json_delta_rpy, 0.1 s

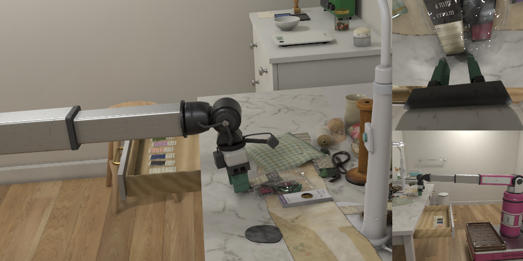R 975 -91 121, 11 2 -99, 17 -99 0, 39. Camera 907 -1553 856, -2 93 -37, 100 -1 -8

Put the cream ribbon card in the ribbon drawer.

{"arm": {"position": {"x": 0.8, "y": 0.1, "z": -0.2}, "grip": 0.39}}
